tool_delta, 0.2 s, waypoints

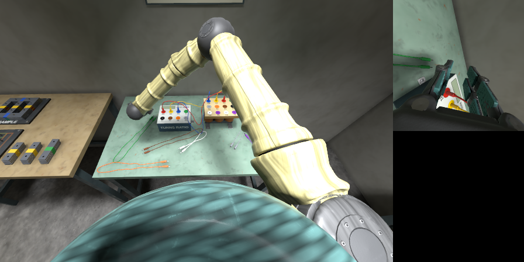R -300 643 695, -1 58 82, 49 -71 50, 34. Base. Head -16 53. Camera 809, 0 80 60, 100 0 0

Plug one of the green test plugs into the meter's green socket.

R498477514519493468502 B500500500 E500500
